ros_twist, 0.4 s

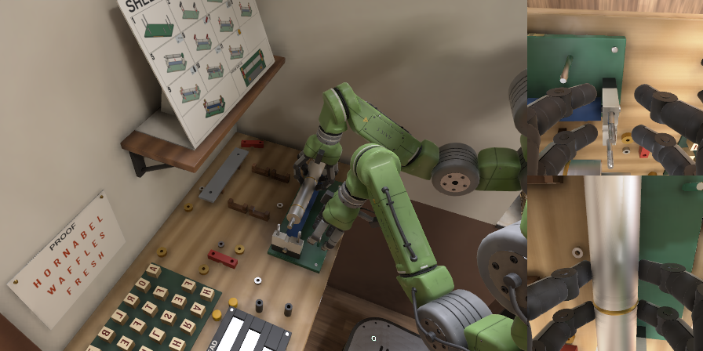R 485 -120 958, 14 7 -99, -98 -10 -14, 28, tips 19 -22 145, 18 22 145, -18 22 146, -18 -22 145. L 392 37 950, 27 11 -96, -11 99 8, 29, tips 19 22 147, 18 -23 147, -18 -22 147, -18 22 147. Base. Camera 277 571 1678, 32 -63 -71, -88 -48 2

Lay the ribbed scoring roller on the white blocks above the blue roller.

right_twist: {linear: {x: 0.002, y: 0.000, z: -0.017}, angular: {x: 0.04, y: 0.01, z: 0.02}}
right_gripper: {position: 0.014}
right_thumb: {thumb_x: 0.000, thumb_y: 0.000, thumb_z: 0.000}
right_index: {index_x: 0.000, index_y: 0.000, index_z: 0.000}
right_middle: {middle_x: 0.000, middle_y: 0.000, middle_z: 0.000}
right_ring: {ring_x: 0.000, ring_y: 0.000, ring_z: 0.000}
left_twist: {linear: {x: 0.000, y: 0.000, z: 0.000}, angular: {x: 0.00, y: 0.00, z: 0.00}}
left_gripper: {position: 0.028}
left_thumb: {thumb_x: 0.000, thumb_y: 0.000, thumb_z: 0.000}
left_index: {index_x: 0.000, index_y: 0.000, index_z: 0.000}
left_middle: {middle_x: 0.000, middle_y: 0.000, middle_z: 0.000}
left_ring: {ring_x: 0.000, ring_y: 0.000, ring_z: 0.000}
cmd_vel: {linear: {x: 0.000, y: 0.000}, angular: {z: 0.000}}
